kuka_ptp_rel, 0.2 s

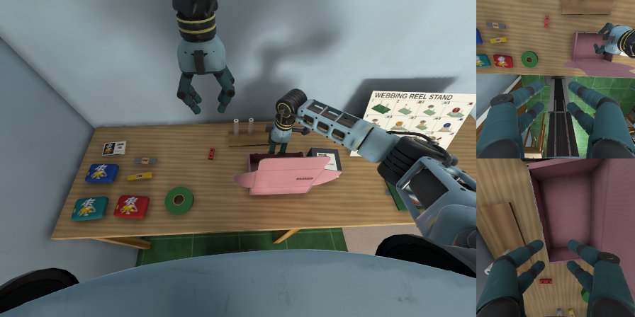R joints 51 34 -69 79 -119 79 51, 507 -184 986, 1 5 -100, -98 19 0, 34, tips 19 -25 131, 19 25 131, -19 25 131, -19 -25 131. L joints 135 9 -128 87 -35 76 -40, 438 26 1298, -12 1 -99, -3 -100 0, 36, tips 18 26 131, 19 -26 131, -19 -26 131, -19 26 131. Torso joints 920. Base. Camera 116 -11 1603, 50 -4 -87, -9 -100 0

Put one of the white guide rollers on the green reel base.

R: PTP_REL {A1 0.30, A2 -0.86, A3 -0.15, A4 -0.93, A5 -0.13, A6 0.17, A7 -0.02}
L: PTP_REL {A1 -0.28, A2 0.52, A3 -0.29, A4 -0.14, A5 -0.18, A6 0.03, A7 -0.60}
L: GRIP(36.0)
SET_base({forward 22.6, left 16.4, turn_left -0.09})
